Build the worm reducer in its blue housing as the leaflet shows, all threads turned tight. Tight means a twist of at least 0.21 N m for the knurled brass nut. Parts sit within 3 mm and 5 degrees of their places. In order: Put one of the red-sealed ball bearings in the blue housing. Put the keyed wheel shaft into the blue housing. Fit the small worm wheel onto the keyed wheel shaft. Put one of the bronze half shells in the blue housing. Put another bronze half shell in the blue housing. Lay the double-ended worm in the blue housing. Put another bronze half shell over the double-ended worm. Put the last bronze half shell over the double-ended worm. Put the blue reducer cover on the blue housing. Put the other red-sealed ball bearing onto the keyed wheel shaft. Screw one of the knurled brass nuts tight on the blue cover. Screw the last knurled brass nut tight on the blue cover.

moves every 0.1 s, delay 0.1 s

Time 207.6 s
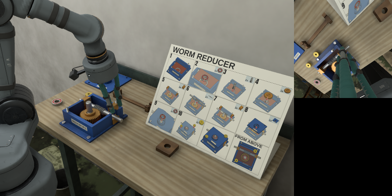C533 R465635450515598517577499436028e404539417

R500504499
R500505500
R500505500
R500506500
R500509500
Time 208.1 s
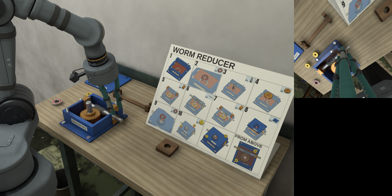C533 R465637449514597518578500437028e405539417

R500512499
R500511500
R500508500
R500504500
hold
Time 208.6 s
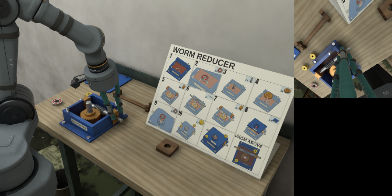C533 R465642449515597518578500437028e407540418

hold
R500500500500500500510
R500500500500500500508
hold
hold
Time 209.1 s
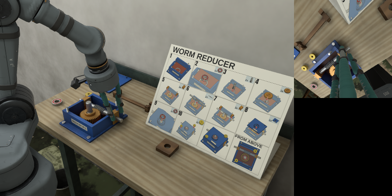C533 R465642449514597518578500437037e407540418

R500494500
R500482501
R498473507501498500500e488496499
R495471516502495499500
R490478528503491498538
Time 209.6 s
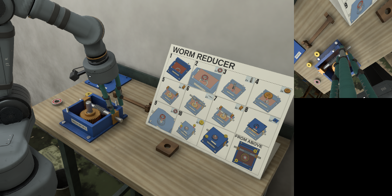C533 R464632453515597520580500440037e403538418

R488490541505487497500
R485499551506484495500
R482504557507482494500
R480507560508481493500
R481508561509481492500
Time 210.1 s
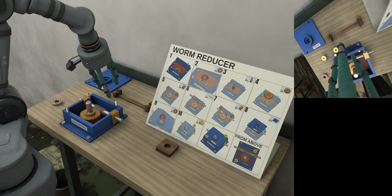C533 R456631480515593534594497466070e402539422

R481508561509481492500
R481507560508482491500
R483506555508484491500
R485505547507486492500
R489504536506489494500
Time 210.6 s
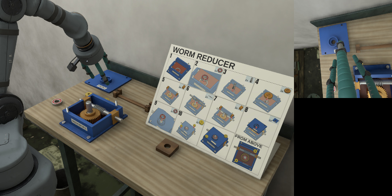C533 R447635510516585550599484495075e404543433

R492502527504493495500
R495501516503496497500
R497500507
hold
hold
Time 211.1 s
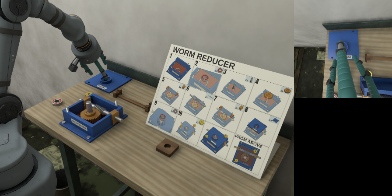C533 R444636518516582554598480502075e404544436

R501504504495499501500
R502508507490499503500
R504512510485500504500
R504514511482501505500
R504514512481501505500
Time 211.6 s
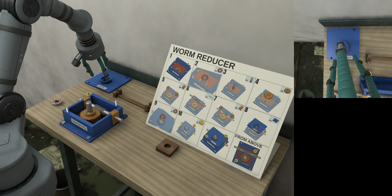C533 R445640522510593536599487506075e410550448

R505514512481500505500
R505514512481499505500
R503514511482500505500
R501515508487500504500
R500514505492500503470
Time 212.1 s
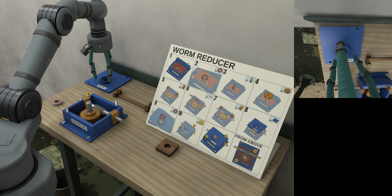C533 R448649528501600502600499508075e424569470

R500508503
hold
hold
R500499500
hold
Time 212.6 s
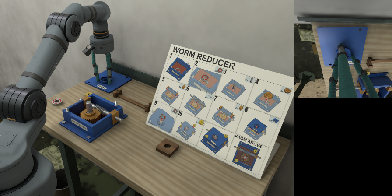C533 R447650528500600500600500508055e426573473

hold
hold
hold
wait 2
R500485499
R500470497501500500500
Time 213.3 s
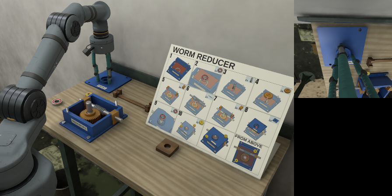C533 R447650528500600500600500508055e426572473

R500457487504500499500
R499452474507500497500
R497460464509500497500
R496474458509500496500e470457445
R498482454509501496500
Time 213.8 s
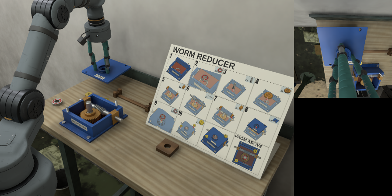C533 R447630516504599512600495508055e417550451

R496483445508501497500
R497483436506500498500
R497484431500500499500
R496486430494501501500
R495489432489501504500
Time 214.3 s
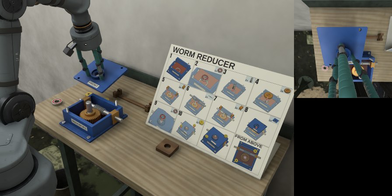C533 R445622484509597523599490506055e401538420

R496492435486500505500
R497496444486500505500
R498502457489501504500
R499512474493500502500
R500517487496500501500
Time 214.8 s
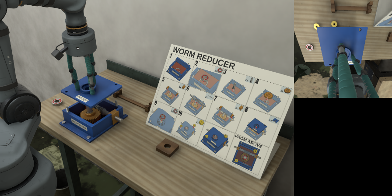C533 R443622454501600503600499507055e399538413

R500511496
hold
R500498500
hold
hold
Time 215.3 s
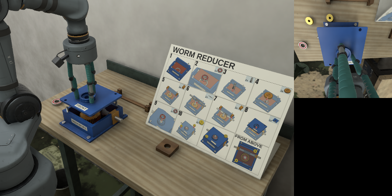C533 R443626453500600501600500506055e400538414

R500499501
R500501501
R500503501
R500505500
R500507499e498500505
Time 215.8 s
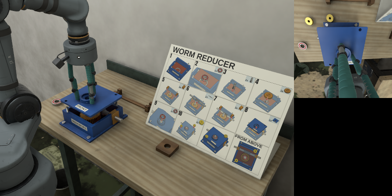C533 R443628454500600501600500506055e400538415

R499507499e498500505
R499506500e500500502
R500507500
R501509500
R500511500
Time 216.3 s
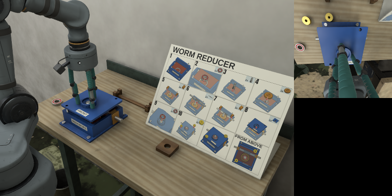C533 R443633453501600501600499506055e401538417

R500510500
R500507500
R500502500
hold
hold
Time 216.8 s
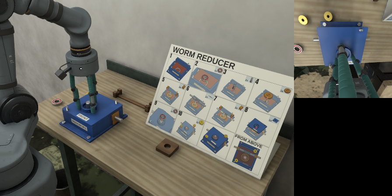C533 R443636454500600501600500506055e402538418

R500501500500500499511
hold
hold
hold
R500497499
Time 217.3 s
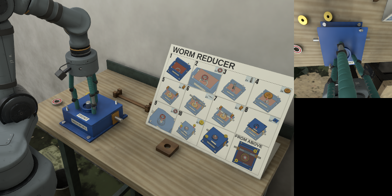C533 R443637454500600501600500506066e402538418

R500485500
R499473501
R495469503501499500500
R489474507503497500493
R478489515506494500500
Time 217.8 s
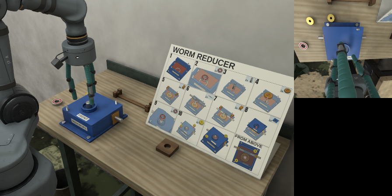C533 R439624456501600504600499509063e397538414

R466504522509492500500
R455513529511489499500e473501489
R448517534514487499500e469500491
R445518535515487498500e470500492
R449517533514488497500e475499493
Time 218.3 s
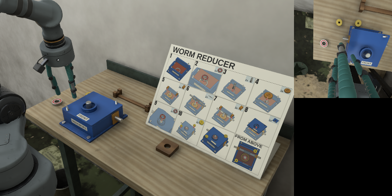C533 R416631471500597524596493528059e384538409

R458515527512490497500e483500495
R469513520509493498500e489500499
R484516511506496499500e495501504
R494518504
R499512501
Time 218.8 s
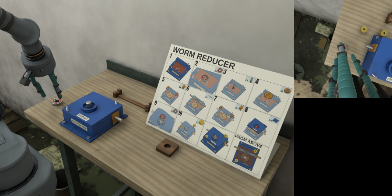C533 R402640480500593537592485537059e379538410

hold
hold
R500500501499500500500
R500505504493499500500
R500510507486499500500
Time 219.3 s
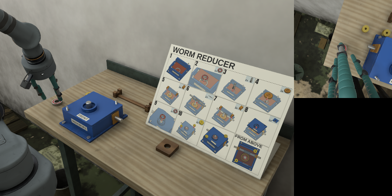C533 R402641481500594533592487538059e381538413

R500515510481500500500
R501517511479501500500
R501518509482500499500
R500517506488500499471
R499510503495500500500
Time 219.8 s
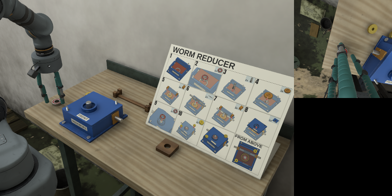C533 R403651486500600500592500540056e388545437

R500503501
hold
hold
hold
hold
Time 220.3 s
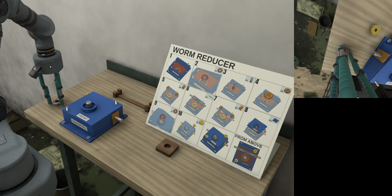C533 R403651486500600500592500540041e388546438

hold
hold
hold
R502488498501500500500
R505476496503499499500
R514472489507497498500
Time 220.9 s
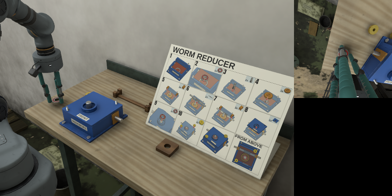C533 R404646485501600503591498540041e387544434

R524473482512495497500
R534472476515493496500
R540472471515491496500
R543474467508491496500
R545477465499491497500e498500491
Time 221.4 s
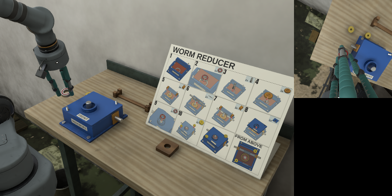C533 R424630469506596527583481552041e383538409

R543481466489491499500
R539484467483491501500
R533489473482493502500
R525495479485495502500
R515504487491497501500
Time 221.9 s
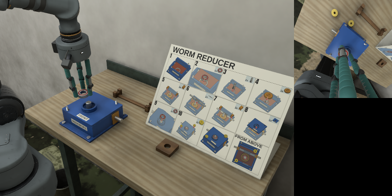C533 R441624455501600503576498565041e394538416

R507511493495498500500
R503509497
R501503500
hold
R500500500
hold
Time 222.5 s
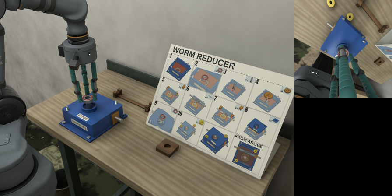C533 R442627453501600500575500566041e397538418

R500501500
R501501500500501500500
R501504500
R500507500
R500508500
R500508500
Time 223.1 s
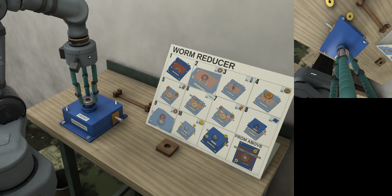C533 R443630453501600500575500566041e398539419

R500509500
R500509500
R500507500
R500505500
hold
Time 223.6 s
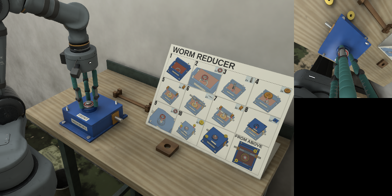C533 R443634453501600500575500566041e399539420

hold
R500500500500500500510
hold
hold
hold
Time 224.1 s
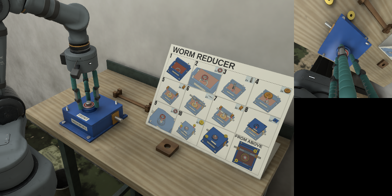C533 R443634453501600500576500566051e399539420

R500499501
R499491503502499500500
R498484507503498499497
R495487516506495498500
R491495527510492497500
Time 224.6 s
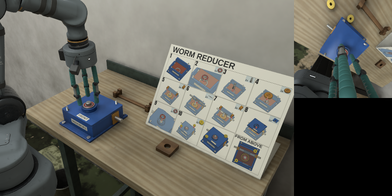C533 R442629457502600505573495568048e396538418

R488501537514489496500
R486504544517487494500
R485505547518486492500
R484505546518486492500
R486506541517488492500
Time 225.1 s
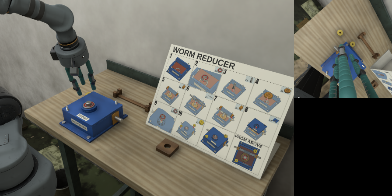C533 R434631480509593535553466578048e390538416

R490508533514491493500
R494512520509494495500e499501507
R497515509504497497500
R499510503
hold
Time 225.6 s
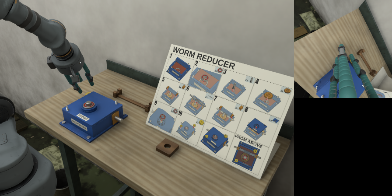C533 R431637490512587548542452577048e390539418

hold
hold
R500506503494500502500
R501512507488500503500
R503516511483500504500
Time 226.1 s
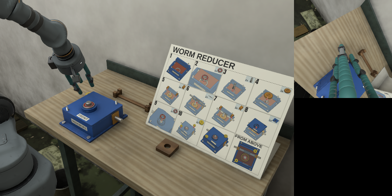C533 R431639491510591540543460581048e393540423

R503517511480500505500
R503517510478500505500
R504518510479500505500
R503518508484500503500
R501517505490500502470
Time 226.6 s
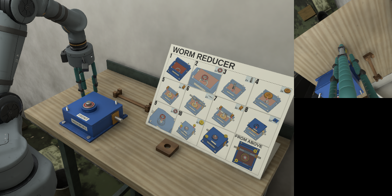C533 R433649497501600504545496589048e407549447

R499510502
R500503500500500501500
hold
hold
hold
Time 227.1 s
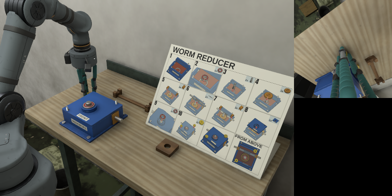C533 R433651497500600500545500589029e409551450

hold
hold
hold
hold
R500486500
R502472498501499499500
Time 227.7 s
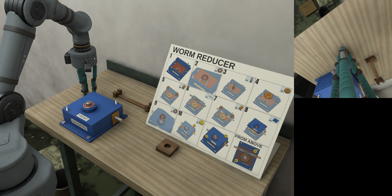C533 R433649497500600501545500589028e408551449

R508462493505498497500
R515459486509496496500
R522466478514495493500
R529477472517493491500
R534486466513492492500
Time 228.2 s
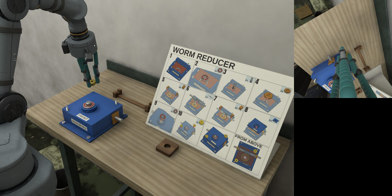C533 R444630487511596525534473590028e402540428

R538491461506492494500
R538495460495491499500e513499492
R535498461486491504500e528503509
R530500465482492506500
R525501470482493506500
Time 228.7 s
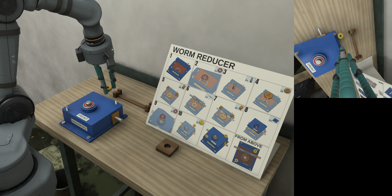C533 R461628468506599515521484596028e411539424

R517505479486495505500
R510509488491498503500
R504507495496499501500
hold
hold
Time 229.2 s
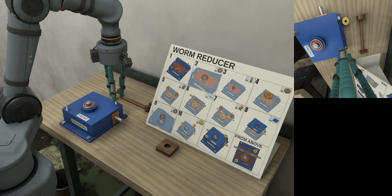C533 R466631461500600500517500599028e420541428

hold
R500501500
R501502500
R500504500
R500507500
R500508500
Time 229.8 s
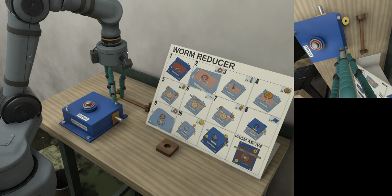C533 R466633461500600500517500599028e420542428

R500508500
R500505500
hold
hold
R501502500500523500500
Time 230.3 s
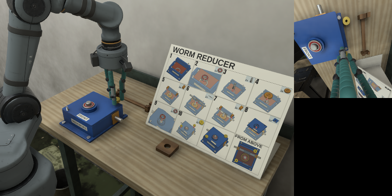C533 R466635461500600500517500599028e421542429

R501502500500546500500
R501502500499556500500
R501502500499556500500
R501502500500556500500
R501502500500556500500
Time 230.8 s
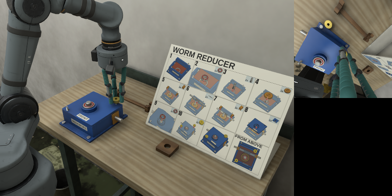C533 R466635461500600500585500552028e420543429

R501502500499557500500
R501502500500557500500
R501502500500556500500
R501502500500556500500e498506503
R501502500500556500500
